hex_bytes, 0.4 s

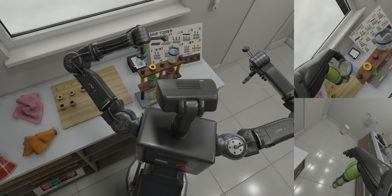R 603 807 628, -1 100 0, 93 1 37, 96, tips 15 -12 123, 21 106 124, 4 106 125, -13 107 122, -28 104 102. L -10 701 702, -2 100 1, 12 1 -99, 51, tips 15 -13 124, 24 -78 126, 6 -78 125, -10 -43 56, -22 -42 50. Base. Camera 1941, 2 85 52, 100 -3 0

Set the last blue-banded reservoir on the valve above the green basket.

7F8810807800800800000800800800800800800800800800800800800800800800AEA84182B803811928A05800800800800800800800800800800800800800800800800800800
